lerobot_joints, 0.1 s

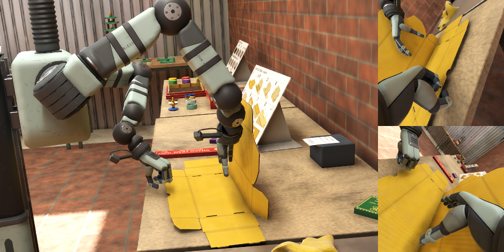R joints 125 1 -15 103 -52 -11 -68, 471 -134 105, 0 4 -100, 26 97 4, 81, tips 13 -11 103, 18 89 104, 3 90 105, -11 90 102. L joints 81 26 57 134 23 65 -60, 320 2 17, 9 -7 -99, -77 62 -11, 0, tips 14 -24 91, 17 -28 64, 5 -36 62, -9 -34 56. Torso joints 742. Base. Camera 56 -1273 537, 26 93 -25, 95 -29 -7
{"right_j1.pos": 124.9, "right_j2.pos": 0.5, "right_j3.pos": -15.1, "right_j4.pos": 103.5, "right_j5.pos": -52.1, "right_j6.pos": -10.7, "right_j7.pos": -67.7, "right_grip.pos": 100, "right_thumb_x.pos": 13.0, "right_thumb_y.pos": -10.6, "right_thumb_z.pos": 103.2, "right_index_x.pos": 17.6, "right_index_y.pos": 88.9, "right_index_z.pos": 103.9, "right_middle_x.pos": 3.2, "right_middle_y.pos": 90.0, "right_middle_z.pos": 105.4, "right_ring_x.pos": -10.5, "right_ring_y.pos": 90.3, "right_ring_z.pos": 102.1, "left_j1.pos": 81.0, "left_j2.pos": 26.0, "left_j3.pos": 56.9, "left_j4.pos": 133.7, "left_j5.pos": 23.4, "left_j6.pos": 65.2, "left_j7.pos": -59.8, "left_grip.pos": 0, "left_thumb_x.pos": 14.5, "left_thumb_y.pos": -24.3, "left_thumb_z.pos": 90.5, "left_index_x.pos": 16.6, "left_index_y.pos": -28.0, "left_index_z.pos": 63.9, "left_middle_x.pos": 5.3, "left_middle_y.pos": -36.2, "left_middle_z.pos": 62.1, "left_ring_x.pos": -8.7, "left_ring_y.pos": -34.1, "left_ring_z.pos": 55.7, "t1.pos": 742.4, "forward.pos": 0.0, "left.pos": 0.0, "turn_left.pos": 0.0}

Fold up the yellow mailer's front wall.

{"right_j1.pos": 116.5, "right_j2.pos": 1.7, "right_j3.pos": -13.8, "right_j4.pos": 98.3, "right_j5.pos": -50.9, "right_j6.pos": -7.6, "right_j7.pos": -69.6, "right_grip.pos": 100, "right_thumb_x.pos": 13.6, "right_thumb_y.pos": -10.6, "right_thumb_z.pos": 103.7, "right_index_x.pos": 17.7, "right_index_y.pos": 89.5, "right_index_z.pos": 104.1, "right_middle_x.pos": 3.2, "right_middle_y.pos": 89.8, "right_middle_z.pos": 105.5, "right_ring_x.pos": -10.6, "right_ring_y.pos": 89.9, "right_ring_z.pos": 102.2, "left_j1.pos": 81.0, "left_j2.pos": 25.9, "left_j3.pos": 56.9, "left_j4.pos": 133.7, "left_j5.pos": 23.5, "left_j6.pos": 65.3, "left_j7.pos": -59.8, "left_grip.pos": 0, "left_thumb_x.pos": 14.1, "left_thumb_y.pos": -24.5, "left_thumb_z.pos": 90.1, "left_index_x.pos": 16.5, "left_index_y.pos": -28.0, "left_index_z.pos": 64.0, "left_middle_x.pos": 4.6, "left_middle_y.pos": -36.3, "left_middle_z.pos": 62.4, "left_ring_x.pos": -8.7, "left_ring_y.pos": -34.1, "left_ring_z.pos": 55.8, "t1.pos": 742.3, "forward.pos": 0.1, "left.pos": -0.1, "turn_left.pos": 0.0}
